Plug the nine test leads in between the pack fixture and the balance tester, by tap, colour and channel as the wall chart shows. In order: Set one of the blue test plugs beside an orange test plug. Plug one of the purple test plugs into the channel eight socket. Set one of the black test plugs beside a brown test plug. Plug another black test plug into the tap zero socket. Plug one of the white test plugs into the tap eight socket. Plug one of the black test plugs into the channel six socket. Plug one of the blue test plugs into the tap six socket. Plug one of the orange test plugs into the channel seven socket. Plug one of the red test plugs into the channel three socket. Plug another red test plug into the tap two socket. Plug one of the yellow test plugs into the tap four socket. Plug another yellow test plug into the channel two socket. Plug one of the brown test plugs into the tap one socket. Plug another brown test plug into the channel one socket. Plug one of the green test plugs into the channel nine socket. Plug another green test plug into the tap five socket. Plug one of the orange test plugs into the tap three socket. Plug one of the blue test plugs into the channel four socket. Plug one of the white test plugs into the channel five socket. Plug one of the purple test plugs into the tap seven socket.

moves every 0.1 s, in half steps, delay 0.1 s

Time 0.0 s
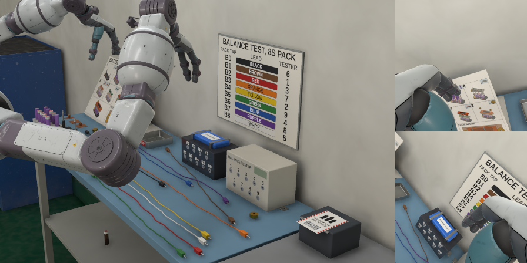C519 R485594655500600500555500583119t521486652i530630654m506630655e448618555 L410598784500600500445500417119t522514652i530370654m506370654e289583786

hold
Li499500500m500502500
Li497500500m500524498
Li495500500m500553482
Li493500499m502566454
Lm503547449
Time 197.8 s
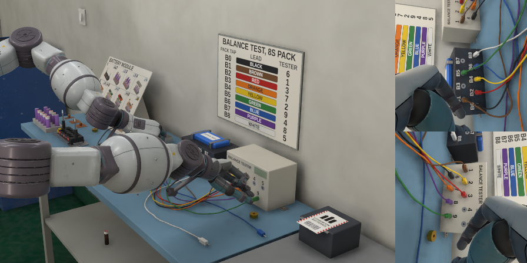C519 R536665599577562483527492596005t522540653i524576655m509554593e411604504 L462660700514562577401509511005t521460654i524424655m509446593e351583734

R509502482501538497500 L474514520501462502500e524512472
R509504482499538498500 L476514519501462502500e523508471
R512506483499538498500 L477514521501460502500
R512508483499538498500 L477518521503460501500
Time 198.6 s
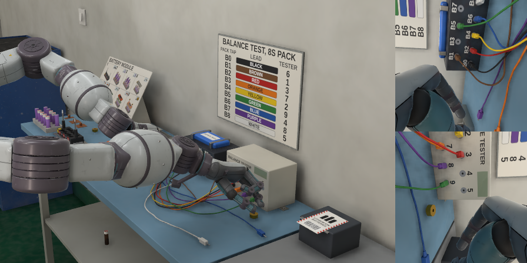C519 R541668591558562446573491568005t522540653i524576655m509554593e420604516 L450667708471562573410508457005t521460654i524424655m509446593e359592725

R514518488500538500500 L486526521501462502500e521534476
R512518492499534498500 L490524516500466500500e521538479
R509522496497528499500 L494526514502474499500e514544488
R506520499498516501500 L496522511502484499500e507534496
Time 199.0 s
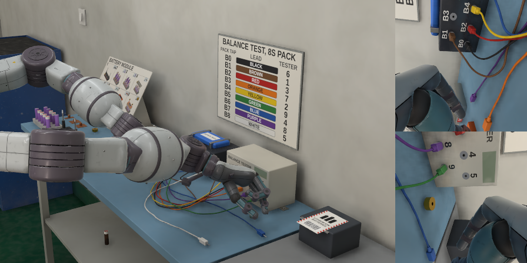C519 R543673588542561433588491547005t522540653i524576655m509554593e425604527 L447673712453562563424509435005t521460654i524424655m509446593e363600722

R504518498498508501500 L498520505
L498508501501498502500
L500502500
R500500500
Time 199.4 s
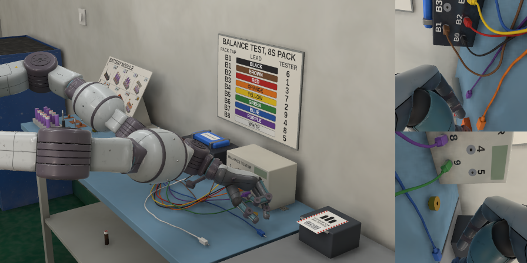C519 R543674588541561432589491545005t522540653i524576655m509554593e426605529 L446674712452561562425508434005t521460654i524424655m509446593e364602721

hold
hold
R493516508500498500500 L500512500
R485530514500496500500 L498526501
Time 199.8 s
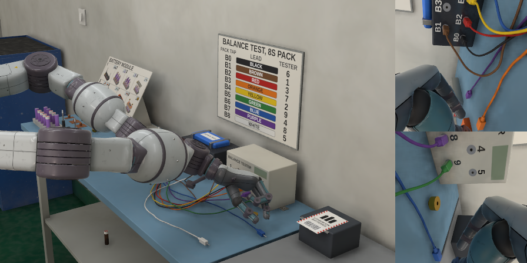C519 R543675589541561432588491546005t522540653i524576655m509554593e427605529 L446675712452561562425508434005t521460654i524424655m509446593e364603721

R487536511 L499532503
R496530504 L501528502e500528504
R501524502 L500524500
R501518502 L500520500
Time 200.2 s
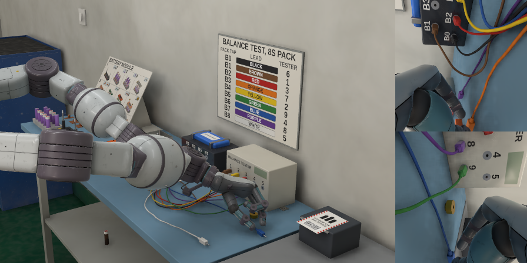C519 R541682590542561433588492547005t522540653i524576655m509554593e427607530 L446682713452561562425508434005t521460654i524424655m509446593e364608722

R500514500 L500514500e499516503
R500512500 L499514498e498522505
R500510500 Lt501501500e498518505
hold
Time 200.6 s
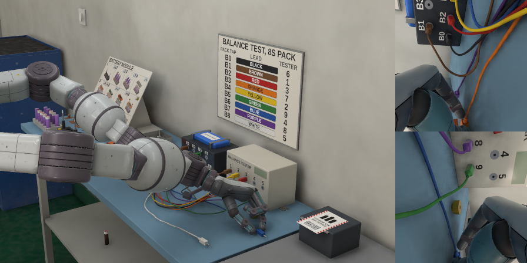C519 R541684590542561433588491547005t521540653i524576655m509554593e428608531 L446683712452561563425509434004t519459653i523423655m509446593e364612722

Lt503502500
hold
R502502499 Lt504502500
R504502496
R507500492 Lt505502501
R507500492t502499500
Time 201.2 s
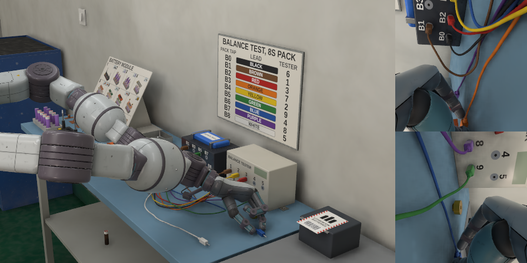C519 R541684590542561433588492547005t521540653i524576655m509554593e428608531 L446683712452561563425509434005t519460652i524424655m509446593e364612722

R505502493
R504506496 Lt506502501
R504508498 Lt506503501
Rt502500501
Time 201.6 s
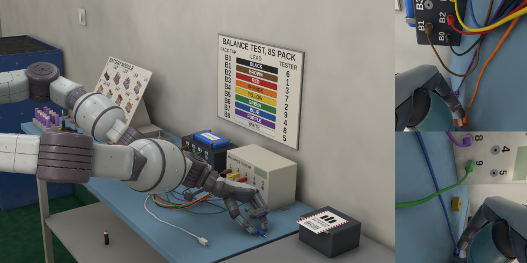C519 R542684588542561433588492547005t521539653i524576655m509554593e427608531 L446683712452561563425509434005t520460653i524423655m509446593e364612722

Rt502500501 L501510502t507503501
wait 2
R502508499t502502500 Lt505501501i500502500
Rt501506500i500496500 Lt502496500i500505500
hold
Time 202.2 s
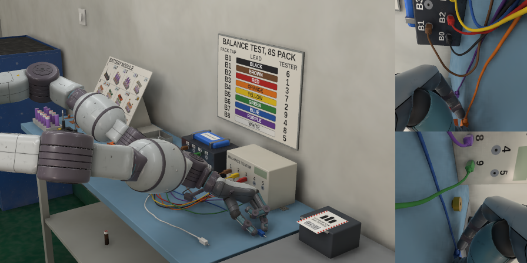C519 R542685588542561433588492547003t519541653i524575655m509554593e427608531 L446683712452561563425508434004t520460653i524424655m509446593e364612722

R503506501t502506500i500496500 L501508502t502495500i501507500
R499492503t502502500i500499500 L502496499t502495500i501508499
R496478506501498502500t502509497i501493497m500500499 L504482496498504501500i501509499
R489464510501486502500t502515495i502485495m500499496 L508466489500516500500t501496499i501507498
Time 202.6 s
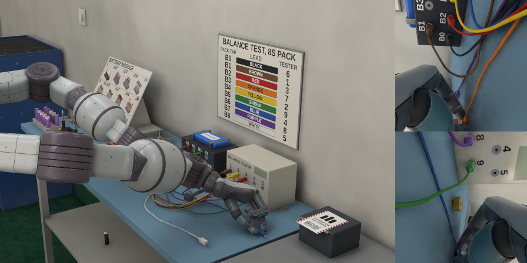C519 R542683589542561433588492547000t521545654i524573655m509554593e427607530 L447682712452561563424508435000t521457654i524428656m509446593e364611722

R480456514500474500500t502512496i502488496 L511456481499528498500t501489496i502512496m500500497
R475460512500466500500t502509497i502490497m500500496 L511460477499534498500i502511496m500501496e485456519
R479470515500464500500t502512496i502489496m500500496e468504440 L513468478499536498500t502488496i502511496m500501496e483456520
R481480516501464502500t502514495i502486495m500500496 L516478479500536500500t502486496i502513496m500500496
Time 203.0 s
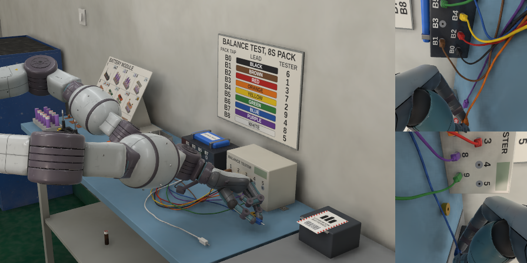C519 R538675592554561442577492563000t520546653i524573654m509554588e421606519 L450674709466561571413509451000t520456653i524430656m509446590e361602726

R482484518501464502500t502516495i502485495m500500496 L517482480500536500500t502489497i501511496m500500496
R480482519502462499500t503518494i503483494m500500496 L518484482498536501500t502487496i502513495m500500496
R480484519502462499500t503520493i503481493m500500496 L516482483497538499500t503485495i503516494m500500496
R484486517501464502500m500500496 L516484483499538498500t503483494i503517494m500500496e478476527
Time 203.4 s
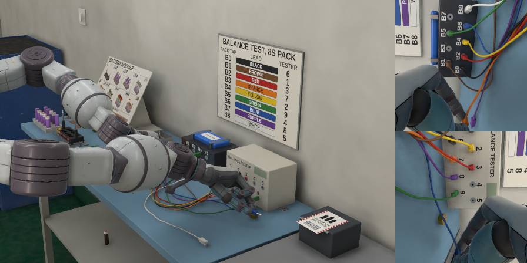C519 R535671597568561458558492581000t520546653i525572654m509554583e415606509 L455670704486561578403508476000t520456653i524430655m509446585e357597731

R485488519501464502500m500501497 L519488484499536498500t503481493i503519493m500500496e479476524
R487490518501462502500 L521490485497536499500t504479493i504521492m500499497e478480527
R487492518501462502500m500502499 L520492486498538501500m500499498
R487490518501462502500 L520490486500538500500m500499498
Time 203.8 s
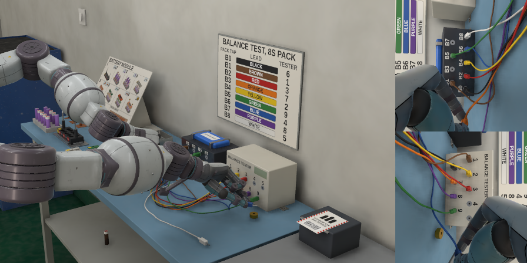C519 R532668601576561477534492594000t519546653i524572654m509555579e411606504 L460668701508561579400509503000t520455652i526430655m509445580e352593736

R487490520501464502500 L521490487499536498500m500499499
R491494518501470502500e497484499 L517494489497530499500e479494524
R494496514501476502500e502470508 L514496493497524499500e484496521
R496500513501478502500e501476506 L513496494499520498500e484496517
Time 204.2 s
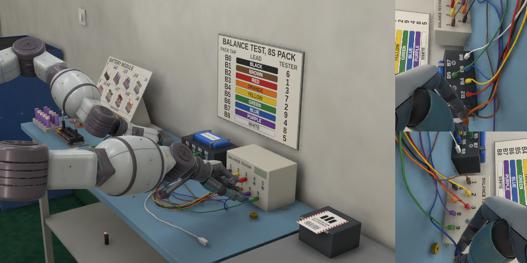C519 R529666606579562496512492599000t519546653i524572654m509556579e410602503 L464666698526561575404508526000t519454652i528430656m509444579e348592741

R499494507502482499500e502444517 L511498495500520500500t506481494i500521492e487496518
R499498503500488500500t505517494i503483494e503458514 L509498496500516500500t506483494i499519492
R502490504500490500500t504515495i502486495e503490505 L510498497497514499500t506488496i499514495m500500499
R496504509499488503500t504513496i502488496m500500499e503524496 L510500497497512499500t506491498i500510497
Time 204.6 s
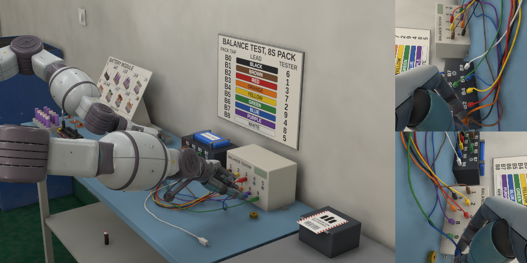C519 R529665608579561506499492600000t519546653i524572654m509556579e410596505 L467665696536561570409509540000t520456653i524430655m509444579e346591743

R497502513501486502500t503510497i501491497e500536491 L510500497500512500500t505490497i501509497
R496502511501486502500t503509498i501492498e498546487 L507500496500512500500
R499498507500486500500t503510497i501491497e498550487 L510498497500516500500
R497496508500480500500 L515498495500522500500
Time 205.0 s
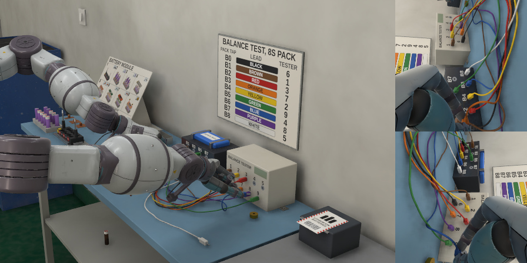C519 R529665610577562514489492599000t520546653i524573655m509556578e411604503 L469665695543561566413509548000t522456653i524429655m509444578e344591745

R496496515500474500500t503512496i502488496m500500501 L520498495500526500500t502488497i502511497
R498498519500470500500t503515495i502485495 L524500495497530499500t502485495i502514495m500500501
R503500523500466500500t504517494i503484494 L528500497497534499500t503484494i503516494e486500516
R504500527500464500500t504519493i503482493 L531502500499538498500t503482494i503519493
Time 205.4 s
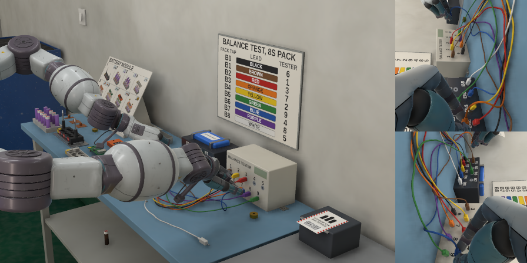C519 R528665614574562527471492595000t520546653i524572654m509556579e413611505 L474665694554561558423509563000t522456653i524429655m509444578e342592748

R507500528500464500500t504520493i503481493 L534502501500538500500t503480493i503520492
R514504529500468500500 L538506504498534501500t504479493i504521492
R521506532501474502500 L543506510497526499500
R524508530500484500500 L539510512497516499500t504479493
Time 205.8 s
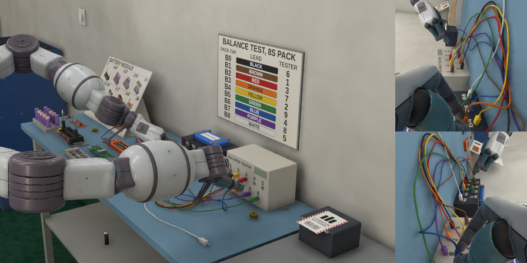C519 R529665621565561545449491585000t520546653i524572654m509556579e420614515 L482665694567561543441509580000t522455653i525429655m509444579e342591748

R523508524t503513496i502487496m500500499 L532508511500508500500
R515506513t503508498i501492498 L520504508t503483494i501518493m500500499
Lt503489497i500512496
Lt502491498i500510497
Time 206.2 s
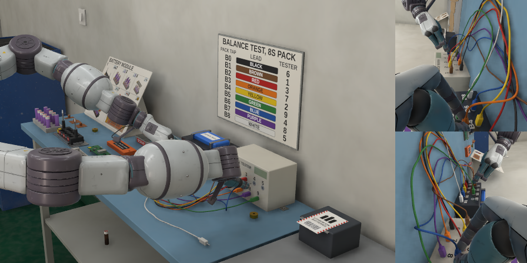C519 R533667625562561548445491583000t520545653i524573655m509556578e423615520 L488667696569561539445509583000t521455653i524429655m509444578e344591746

hold
R500500500
R503500501 L503500501t503490497
R508502503 L506498504501500497500
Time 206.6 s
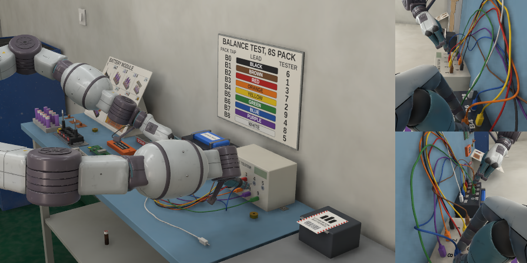C519 R533666625563561548445491583000t520545653i524573655m509556578e423615520 L488667696569561539445509583000t521456653i524429656m509444578e344591746

R511502504501500497500 L509498504
R510502506 L508500507
R508500507 L509500504
R508498507 L509500504
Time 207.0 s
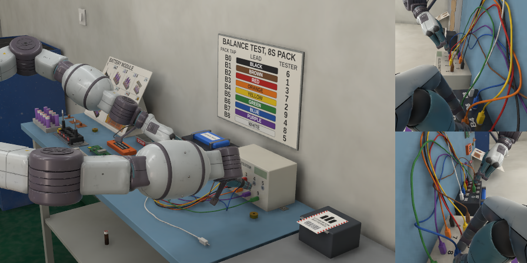C519 R535667626563560548445492583000t520545653i524573655m509556578e424615522 L490666697569560539445509583000t522456653i524429656m509444578e344592745

R506500504 L506502504
Rt502510497i502491497m500500501
Rt502512496i502489496 L504502503t501488496i502512496
Rt502514495i502487495 Lt501486495i502515495
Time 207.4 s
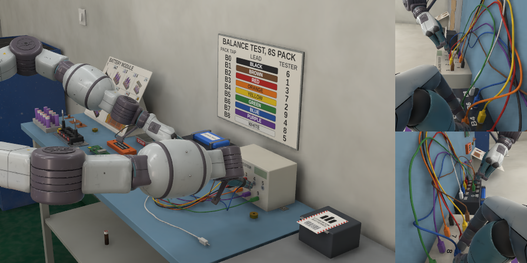C519 R536666626563560548445492583000t520545653i525572655m509556579e424615523 L491666697570560539445509583000t522456653i524429656m509444578e345592745

Rt502517494i502484494 Lt502483494i503517494
R504502503t503520493i503481493 L504502504t503480493i504521492m500500501
R507504505t504521492i504480492 L506504508t503477492i504523491
R508504507 L509504509
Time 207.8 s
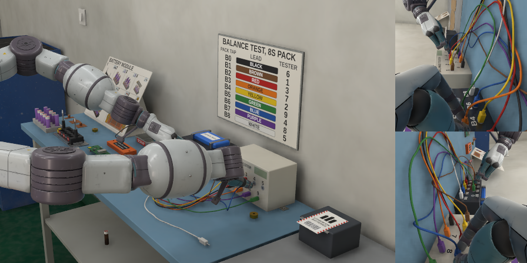C519 R536667627563560548445492583000t520546653i524572654m509556579e425615524 L491666697570560539446509583000t521455653i525429655m509444578e345592745

R508504507i503479492
R508504507 L508504507t503478492
L506504508
R507504505 L507504510
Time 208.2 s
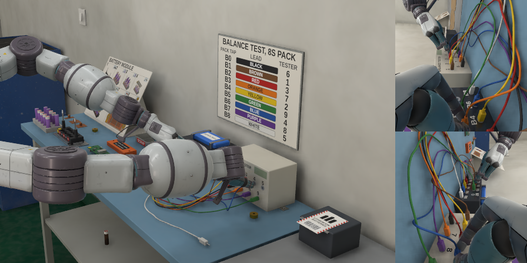C519 R537667627563560548445491583000t520546652i524572654m509556579e425615525 L492667698570560539446509583000t521455653i524429655m509444579e345592744

R513506507 L510506511
R513506509 L513508512
R516506510 L516508514
R517506512 L517508516
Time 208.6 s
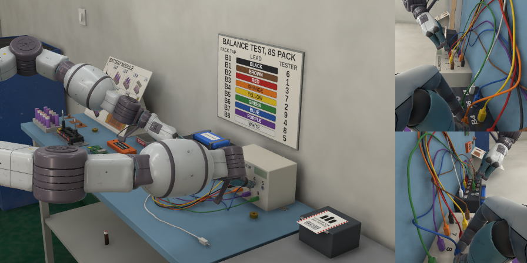C519 R538667628563560549445491583000t521546652i524572654m509556579e426616526 L492667698570560539446509584000t521455653i524429655m509444579e346592744

R519508511 L517508516
R519508511 L517508516
hold
R515508508 L512508510
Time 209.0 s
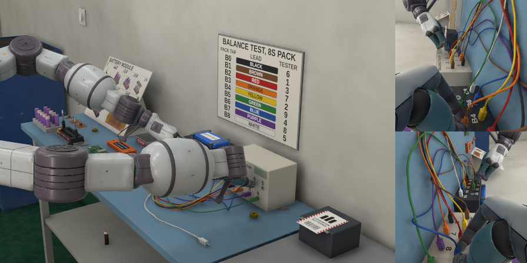C519 R538667628563560549445491583000t521546652i524572654m509556579e426616527 L493667699570560539446509584000t521455653i524429655m509444579e346592743

R506504504 L506506508
R504504503 L505504506
R501502502 L502502504
R498500501 L499502503
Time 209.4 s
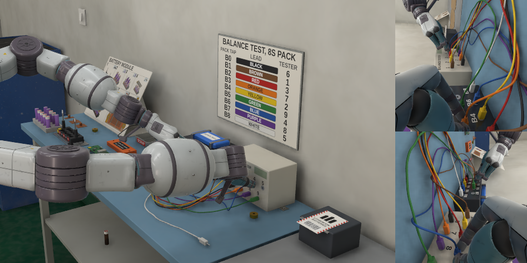C519 R538667628563560548445492583000t521546652i524572654m509556579e426616526 L493667699570560539446509583000t521455653i524429655m509444579e346592744

R497500499 L498502501
hold
Rt503515495i503486495m500500499 L498500501t503481494i503520493m500500499
Rt502509498i501492498 Lt502488496i502513496
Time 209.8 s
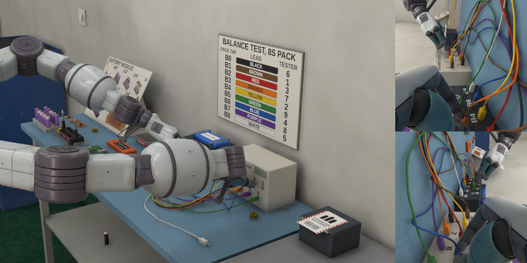C519 R538667628563560548445491583000t521546652i524572654m509556579e426616526 L493667699570560539445509583000t520455653i524429655m509444579e346592744

Lt502490497i502511496
R497500499i501491497
hold
R498500501t502507498i501493498 Lt502493498i501508498
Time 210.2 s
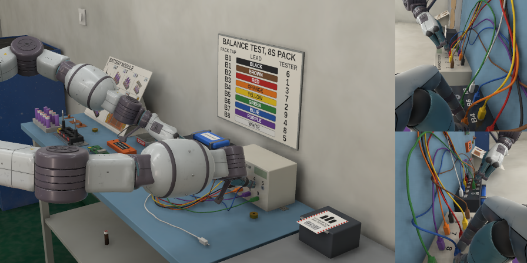C519 R538667628563560548445492583000t520546653i524573655m509556578e425615525 L492667699570560539445509583000t520455653i524428655m509444578e345592744

Rt501502500i500498500 Lt500498500i500503500
Rt500499500i500501500 Lt500501500i499500500
Li500500499
Ri500501500 Lt500501499i500499499
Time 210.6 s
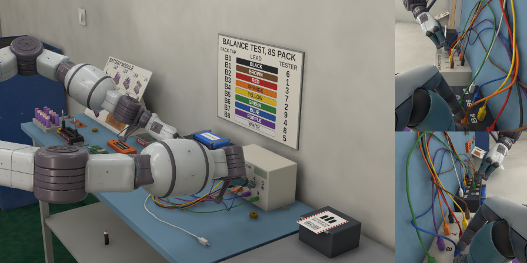C519 R538667628563560548445492583001t520544653i524574655m509556578e425615525 L492667698570560539445509583001t520457653i524427656m509444578e345592744

Rt501499500i500501500
Rt500497500i499503500 Lt501503500i500497500
Lt501504500i500496500
Rt500497500m500500502 L500500500t500503500m500500501
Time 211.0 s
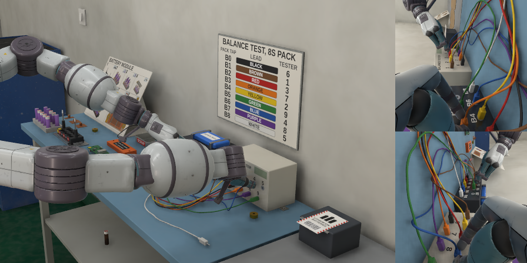C519 R538667628563560548445492583005t520541653i523577655m509556578e425615525 L492667698570560539445509583006t520460653i524423655m509444578e345592744

Rt501498500i500499500m500496505 Lt500501501m500500502
Ri500499500m500500507 Lt501500501i499500500m500501508
Rm500498506 Li500501500m500501506
R499498498m499501509 L497498499
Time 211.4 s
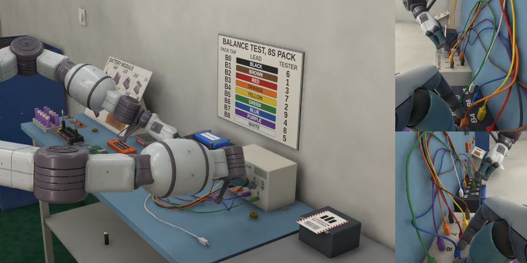C519 R538667628563560548445492583005t521540653i524576655m509554585e425615525 L492667698570560539445509583006t521461653i523423655m509446584e346592744

R492488493 L491488496m500500503
R480476483 L479474495500498500500
R461462462500506500500m500501502 L461460497500492500500m500500503e472464516
R446458446501514502500m500500502 L448456504500484500500m500500503
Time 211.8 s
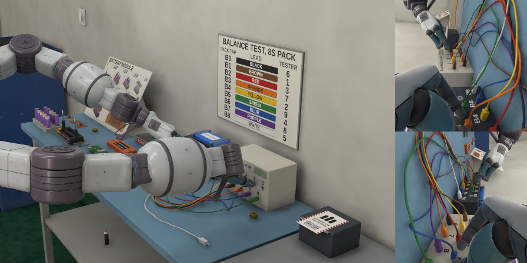C519 R532661622565561546448492585005t521540653i524576655m508554592e422613518 L487661698568560542442509581006t521461653i524423655m509446588e342588746

R444468441501526502500 L449466510500474500500
R451482446500534500500 L461480515500466500500m500500503
R458496452500538500500 L468496521501464502500m500500503
R463500458503536501500 L473500522501464502500e502490495
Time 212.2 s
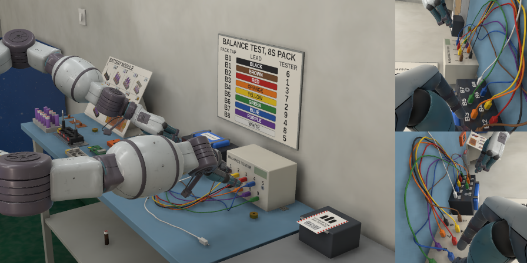C519 R524658611573561530467492594005t521540653i524576655m508554593e409611500 L478657702558560554427510568006t521461653i524423655m509446591e338587750

R468500462503532501500 L477502521500468500500m500500502
R471502468500528500500 L481502516500470500500
R475504472500528500500 L484506517501472502500
R479506475501526502500e472502476 L487504518501474502500
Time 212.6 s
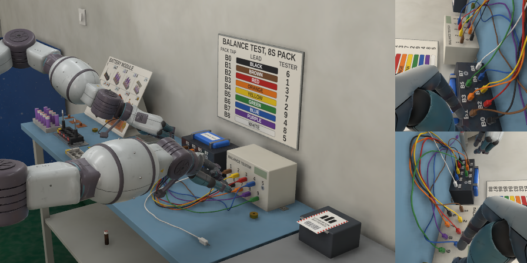C519 R518658603578561514489492599005t521540653i524576655m508554593e400611491 L473658706545561565414510550006t521461653i524423655m509446593e339586748

R480508474501526502500 L487506518501476502500
R481506476500526500500 L486506516500476500500
R479510472500528500500 L485512519500472500500
R479508470500532500500 L487510522501470502500e519498479
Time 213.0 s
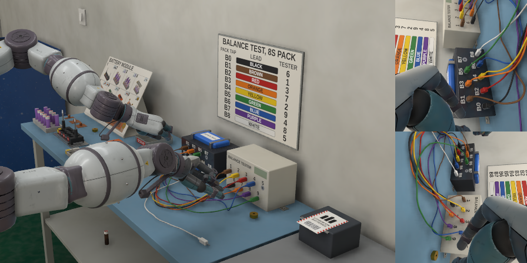C519 R513660597579561499508491599005t521540653i524576655m508554593e396613487 L469659711532561572406510533006t521461653i524423655m509446593e342587746

R479512466500536500500 L486512525501468502500
R479514466500538500500 L484514526503464501500
R479516466499540498500 L485518528501462502500
R479518466499540498500 L487520529501462502500e527512473
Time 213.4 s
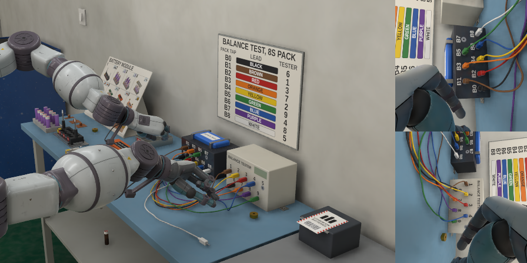C519 R508663588575561475538491592005t521540653i524576655m508554593e393616484 L464663717510562578401509506006t521461653i524423655m509446593e346588742

R481520467500540500500 L488520530500462500500e527514473
R482522469498540501500 L489522528500462500500e529518472
R485526470498540501500 L490526530501462502500
R487526473498540501500 L494526528501464502500
